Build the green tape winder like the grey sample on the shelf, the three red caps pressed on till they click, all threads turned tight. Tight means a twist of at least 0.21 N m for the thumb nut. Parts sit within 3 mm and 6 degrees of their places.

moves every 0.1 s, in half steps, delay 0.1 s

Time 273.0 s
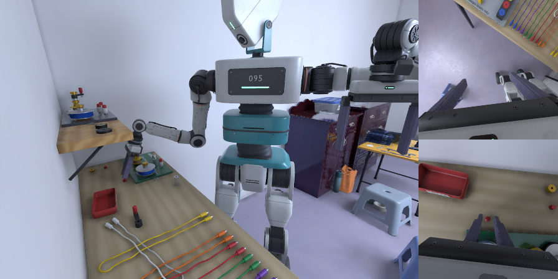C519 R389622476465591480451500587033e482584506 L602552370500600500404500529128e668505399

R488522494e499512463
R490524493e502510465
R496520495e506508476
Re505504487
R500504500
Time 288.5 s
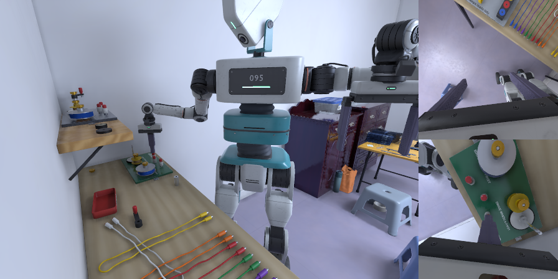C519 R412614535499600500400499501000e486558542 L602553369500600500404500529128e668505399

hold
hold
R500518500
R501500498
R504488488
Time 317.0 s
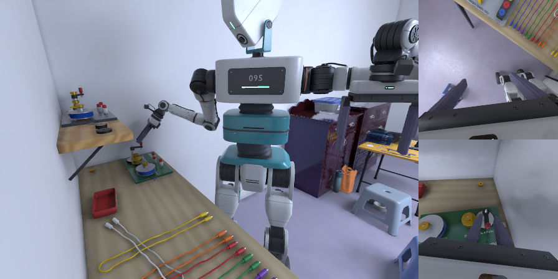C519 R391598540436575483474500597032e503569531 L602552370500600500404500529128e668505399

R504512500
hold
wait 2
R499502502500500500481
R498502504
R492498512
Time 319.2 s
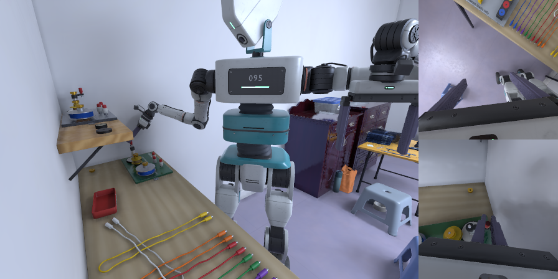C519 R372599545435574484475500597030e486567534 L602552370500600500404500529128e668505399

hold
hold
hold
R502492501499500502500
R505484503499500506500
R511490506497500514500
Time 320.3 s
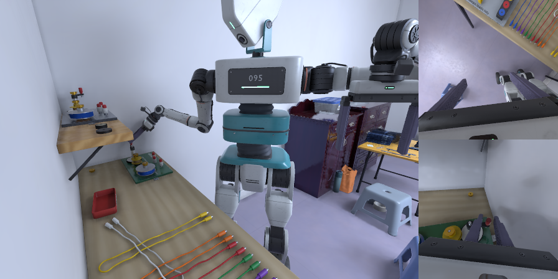C519 R375599546426564481475500597032e493571530 L602552370500600500404500529128e668505399

hold
hold
R500500500500500500480
hold
hold
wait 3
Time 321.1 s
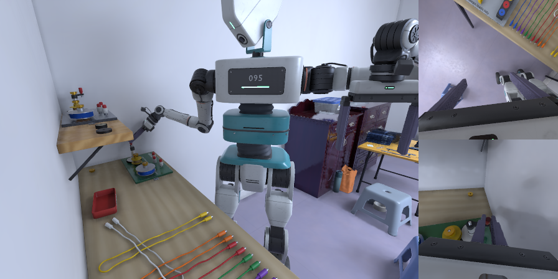C519 R375599546426564481475500597015e493571530 L602552370500600500404500529128e668505399

R495500497
R486498493500500500496
R484498492500500500517
hold
hold
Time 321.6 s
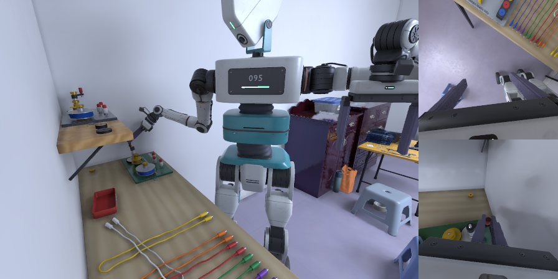C519 R373599545426565481475500597015e491571530 L602552370500600500404500529128e668505399

R500500500
hold
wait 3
R499482497
R496468495500498500500
R483472485
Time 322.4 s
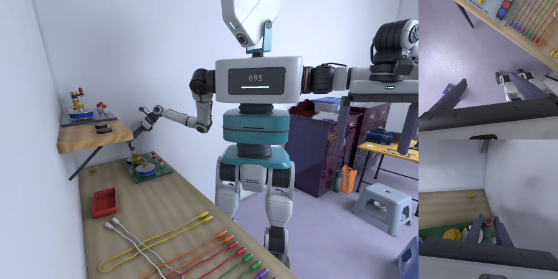C519 R373597545426564481475500597032e491571530 L602552370500600500404500529128e668505399

R472490472500496500514
R457520457501494498500
R444548451502492496500
R438562445500490496500
R438566445501488494500
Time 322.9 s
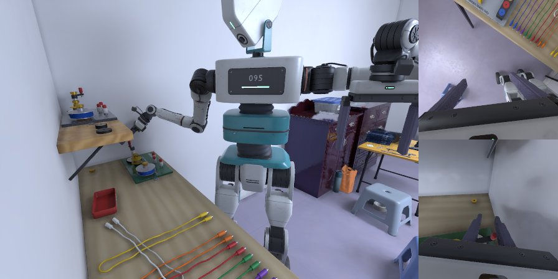C519 R363599536428565478471500596046e482571529 L602552370500600500404500529128e668505399

R436562444504488493500
R434556441504486493500
R430544435504486493500
R431532433504486493500
R438520436504486493500
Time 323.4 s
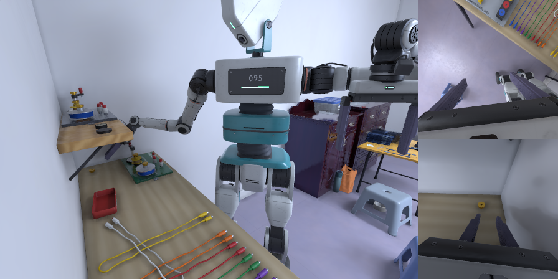C519 R343616518436571470457500590046e457568521 L602552370500600500404500529128e668505399

R450514445504490493500
R469516464504494497500
R485520481503498499500
R497514494
hold
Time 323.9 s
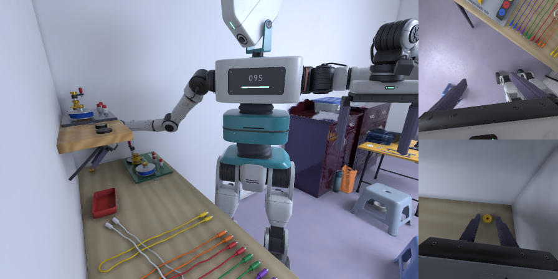C519 R333621507441574467451500587046e446564516 L602552370500600500404500529128e668505399

hold
R500500500
R498502499
R489512494
R482520491
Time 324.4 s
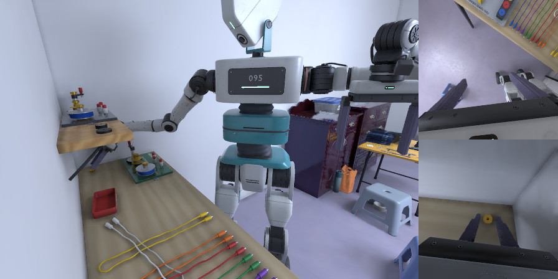C519 R333621507441574468451500587046e447564516 L602552370500600500404500529128e668505399

R487522491
R491520495
hold
hold
hold
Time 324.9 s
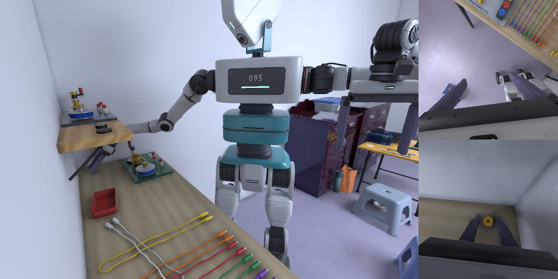C519 R330626505441574467451500587046e442562512 L602552370500600500404500529128e668505399

R502502501500498500475
hold
hold
hold
hold
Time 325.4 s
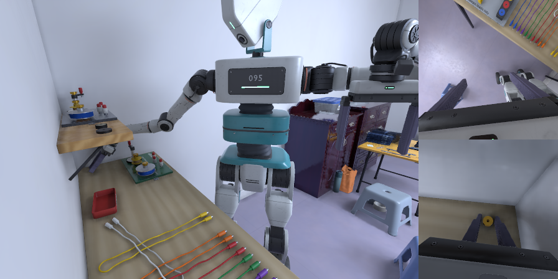C519 R330626505442574467450500587029e442562512 L602552370500600500404500529128e668505399

hold
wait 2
R504484502500500500490
R511470506
R535470520500496500500
R559476533497490501500
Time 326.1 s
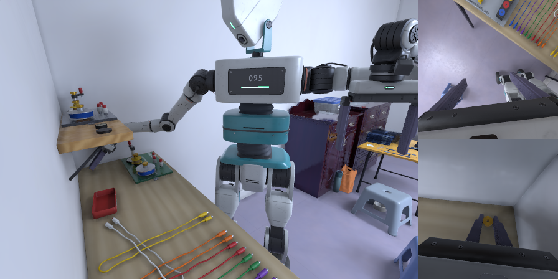C519 R334621507442574467450499586029e447564516 L602552370500600500404500529128e668505399

R577476542497488501500
R586472547499488502500e574512552
R589466546500488500500
R585458544498486499500
R582450542498486499500
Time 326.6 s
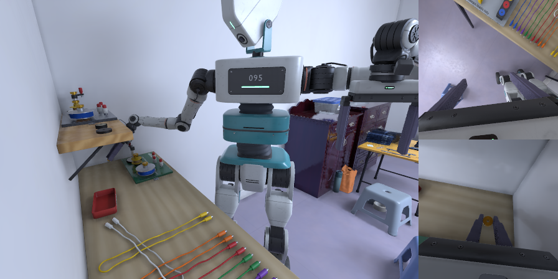C519 R357613520446574460440500580028e466567529 L602552370500600500404500529128e668505399

R577442542500488500500
R574438540500488500500
R568438538498488499500
R557448534498488499500
R544462528501490498500
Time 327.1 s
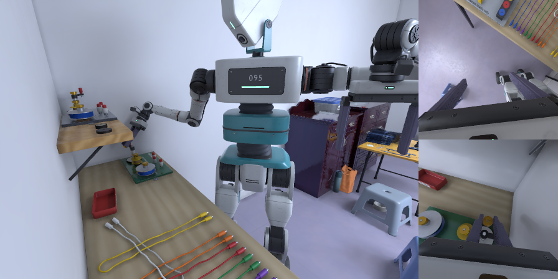C519 R376597531450574454432500573028e479562538 L602552370500600500404500529128e668505399

R530488520501494498500
R517508511
R506512505
hold
hold
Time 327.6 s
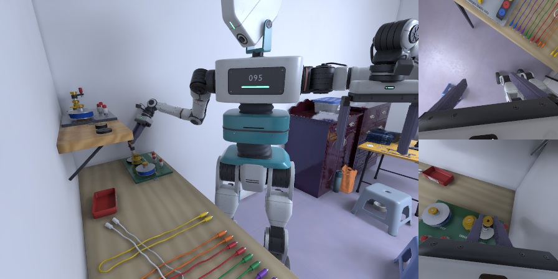C519 R381596534452574453430500572028e482561539 L602552370500600500404500529128e668505399

hold
R499502497
R499506497
R499510497
R500512500
R500512500
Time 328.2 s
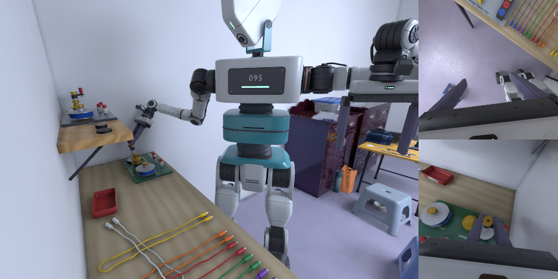C519 R380598533452574453430500572028e482562539 L602552370500600500404500529128e668505399

R500514500
R500510500
hold
R500502500
hold
R500502500500500500512
hold
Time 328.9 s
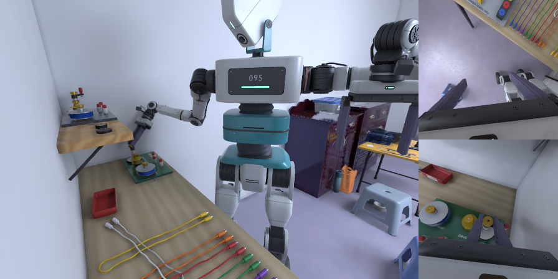C519 R380600533452574453430500572028e482562538 L602552370500600500404500529128e668505399

hold
hold
hold
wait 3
R502494496504496497500
R504490493505490494500
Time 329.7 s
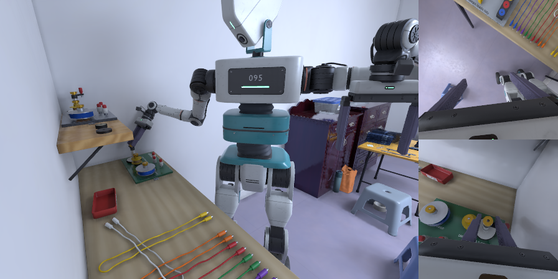C519 R381600533452575453430500571040e482562539 L602552370500600500404500529128e668505399

R507494490512482490500
R508500488516476486500
R508504488520474483500
R511504488522472484500
R511504488522470484500
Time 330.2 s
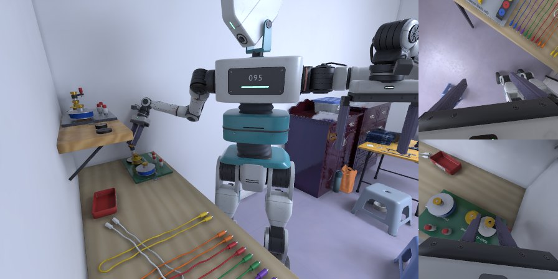C519 R382599532470586458418499557042e474554543 L602552370500600500404500529128e668505399

R510504489522470484500
R511504492522470484500
R510504494521470486500e459488492
R509504500522470489500e463492490
R505504503523470490500
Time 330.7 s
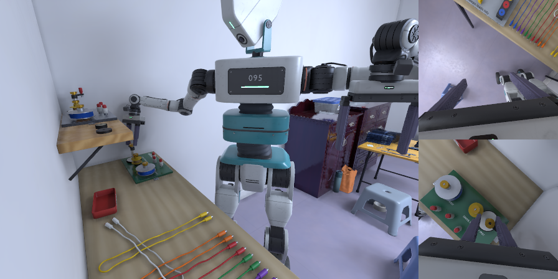C519 R382600531488595471406499535042e464548544 L602552370500600500404500529128e668505399

R503502508525472491500
R499502511526472493500e473486495
R495500513524474497500e479498489
R494500511519478499500e484498492
R496504507513484500500
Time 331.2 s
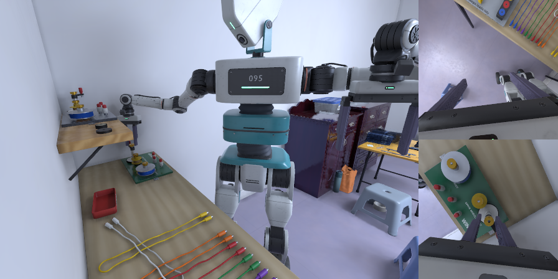C519 R382600534499600495400500507040e456544542 L602552369500600500404500529128e668505399

R497506505509490500500
hold
hold
R500502500
hold
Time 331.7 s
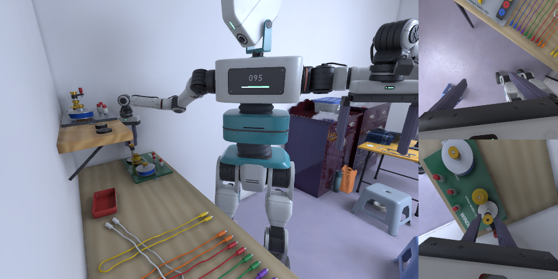C519 R381601535500600500400500501040e456544542 L602552370500600500404500529128e668505399

hold
hold
R500500500500458500500e498502499
R500500500500416500500e498500499
R500498500500402500500
R500500500500402500500e500500500
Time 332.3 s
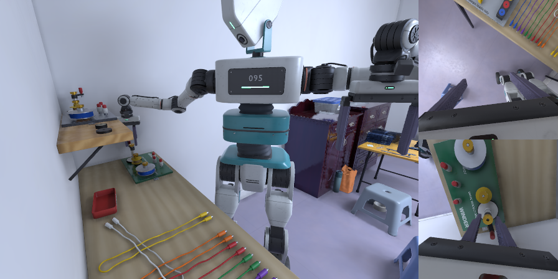C519 R382602535500600500405500470040e456544542 L602552370500600500404500529128e668505399

R500500500500402500500e499504497
R500500500500406500500e499506497
R500500500500430500500
R500500500500458500500
R500500500500480500500
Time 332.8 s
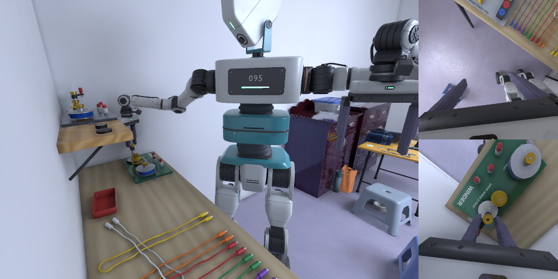C519 R382602535500600499459499409040e456544542 L602552370500600500404500529128e668505399

hold
hold
R500500500500502500478
hold
hold
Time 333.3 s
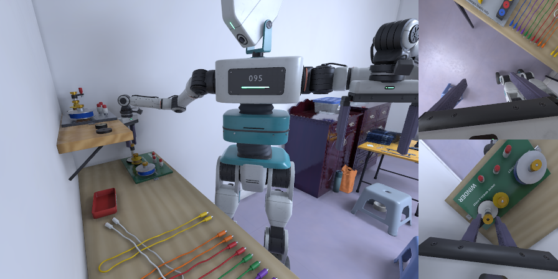C519 R382602535500600499467499406040e456543542 L602552370500600500404500529128e668505399

hold
hold
hold
R500500500500506500500
R500500500500538500500
R501500498500574500500
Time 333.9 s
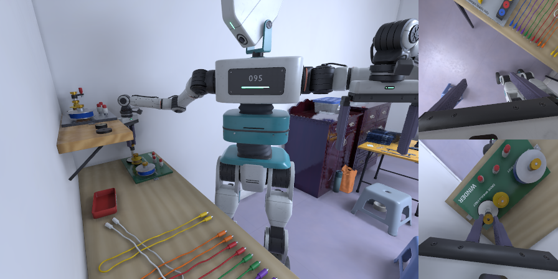C519 R382602535500600500462500408028e456543542 L602552370500600500404500529128e668505399

R501500498500590500500
R501500498500594500500
R501500498500594500500
R499500497500592500500
R499500497498592499500
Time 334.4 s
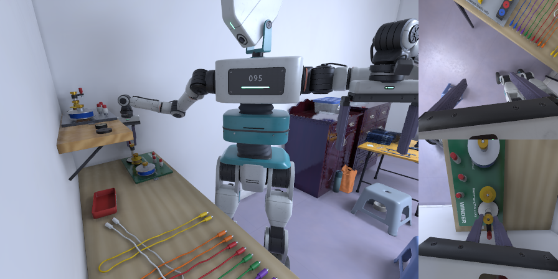C519 R382602535500600500403500477028e455551537 L602552370500600500404500529128e668505399

R499500497498586499500
R499500497500554500500
R499500497500520500500
hold
hold
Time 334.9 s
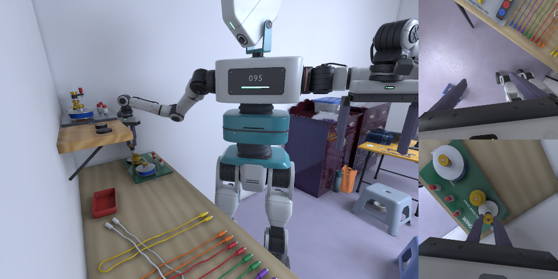C519 R382602535500600500402500519028e454554534 L602552370500600500404500529128e668505399

R499500497500498500510
hold
hold
R498500499
R499500502500492500500
R499500502500458500500
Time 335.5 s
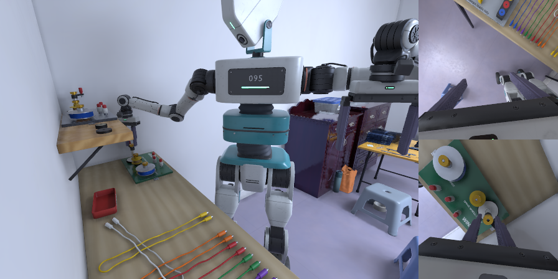C519 R382602534500600500402500518038e454554534 L602552370500600500404500529128e668505399

R500500500500420500500
R500500500500404500500
R500500500500402500500e506470523
R500500500500400500500
R502500501500400500500
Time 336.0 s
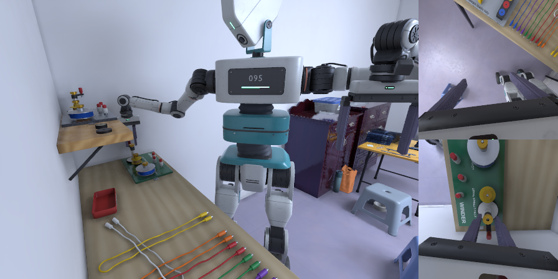C519 R382602535500600501417500444038e456547539 L602552370500600500404500529128e668505399

R500500500498402499500
R500500500498402499500
R500500500500400500500e502494505
R500498500502400501500
R500498500500402500500e501504498
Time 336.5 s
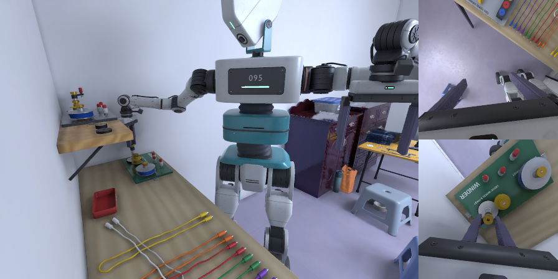C519 R382602535500600500497500400038e456543542 L602552370500600500404500529128e668505399

R500500500500402500500
R500502500500400500500e500500500
R500500500500400500500e501502498
R500500500500402500500e499504497
R500500500500406500500e501502498
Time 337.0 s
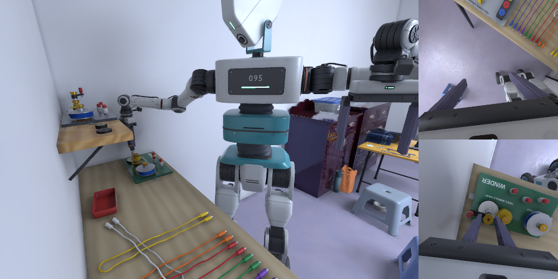C519 R382601535500600500573500432038e456543542 L602552370500600500404500529128e668505399

R500500500500430500500
R500500500500458500500
R500502500500482500500
hold
R500500500500500500500
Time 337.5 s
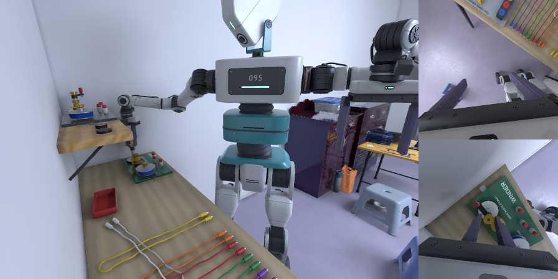C519 R382602535500600500598500480038e456543542 L602552370500600500404500529128e668505399

R500500500500500500481
hold
hold
hold
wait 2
R499500502500506500500
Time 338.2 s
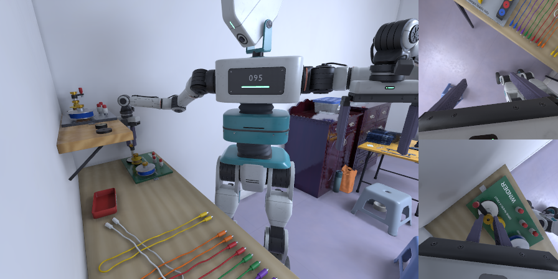C519 R382602535500600500598500481028e456543542 L602552370500600500404500529128e668505399

R499498502500544500500
R499498502500584500500
R500498500500600500500
R500498500502602501500
R500498500500602500500
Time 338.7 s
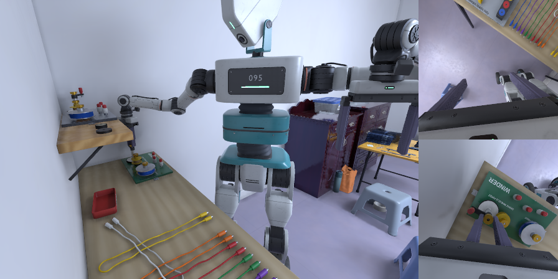C519 R382602535500600500569500428028e456548539 L602552370500600500404500529128e668505399

R500498500500604500500
R500498500500604500500
R500498500500602500500
R500498500500602500500e497512489
R500498500500604500500e500500500
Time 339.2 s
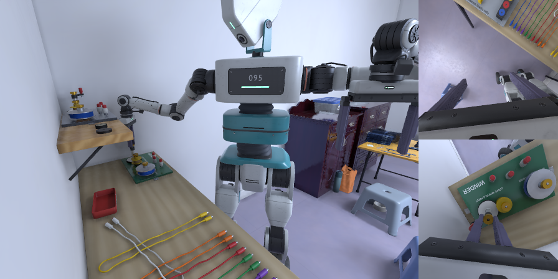C519 R382602535500600500479500402028e454554534 L602552370500600500404500529128e668505399

R500498500500604500500e499498502
R500498500500602500500e501498503
R498498499500602500500e501498503
R498498499500604500500e499502497
R498498499500604500500e498500499
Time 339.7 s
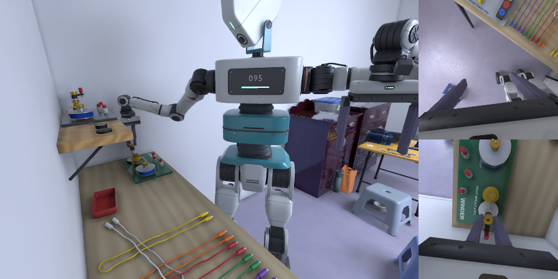C519 R382602535500600500411500454028e454554534 L602552370500600500404500529128e668505399

R498498499500596500500
R498498499500558500500e497504494
R498498499500520500500
hold
hold
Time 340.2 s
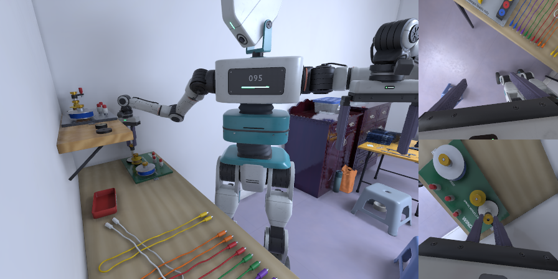C519 R382602535500600500402500518028e454555533 L602552370500600500404500529128e668505399

R498498499500500500510
hold
hold
hold
R501500498500492500500
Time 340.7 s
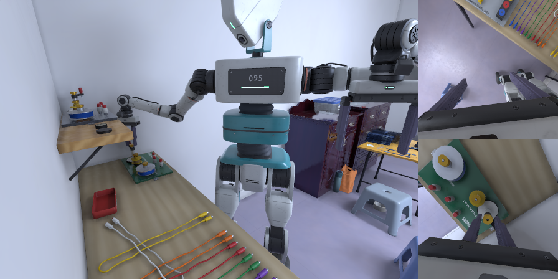C519 R381602535500600500402500519038e454554533 L602552370500600500404500529128e668505399

R500500500500458500500
R502502501500420500500
R502500501500404500500
R500500500500400500500
R500500500500400500500
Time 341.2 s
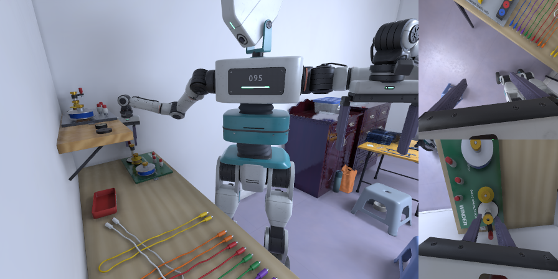C519 R382602535500600500413500451038e455550538 L602552370500600500404500529128e668505399

R500500500500400500500
R500500500500400500500
R500500500500400500500
R500500500500402500500
R500500500500402500500e500492504
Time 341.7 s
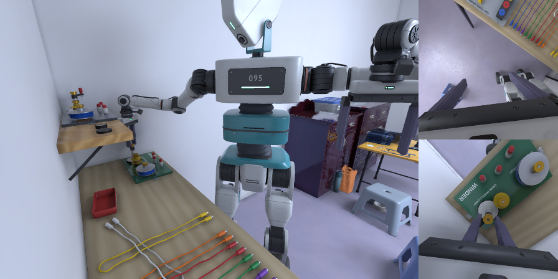C519 R382602535500600500479500402038e456545541 L602552370500600500404500529128e668505399

R500500500500400500500e499504497
R501500498500400500500e499504497
R500500500500400500500
R500500500500400500500e500500500
R500500500500400500500
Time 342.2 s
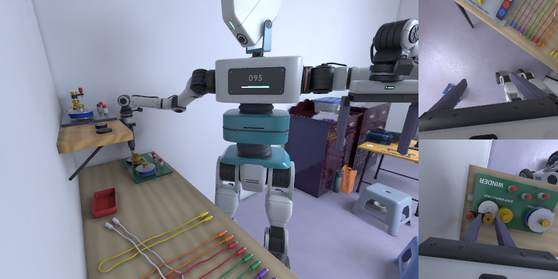C519 R382602535500600500574500433038e456543542 L602552370500600500404500529128e668505399

R500500500500406500500e499504497
R499500502500430500500
R500502500500460500500
R500500500502482501500
hold
